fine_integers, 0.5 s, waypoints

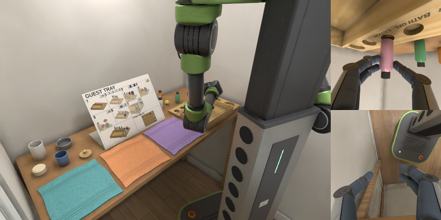R 167 -297 -13, 0 0 -100, -34 94 0, 55, tips 0 -37 146, 12 36 147, -12 36 147. L 561 -76 87, 80 -24 -54, 31 95 3, 25, tips 0 23 145, 12 -19 146, -12 -20 146. Base. Camera -519 574 677, 81 -32 -50, -38 -93 -2
16742,-29723,-1279,5479,-30930,-29,5517,0,-3670,14566,1151,3558,14657,-1151,3558,14657,56069,-7555,8742,3506,21195,-1527,2524,0,2282,14548,1152,-1889,14612,-1151,-2016,14632,0,0,0

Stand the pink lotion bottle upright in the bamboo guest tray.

16712,-29705,-1268,5470,-30969,35,5518,0,-3639,14549,1152,3630,14657,-1152,3630,14657,56069,-7555,8142,3504,21201,-1529,1036,0,1377,14225,1152,-1151,14368,-1152,-1261,14464,-18,52,0
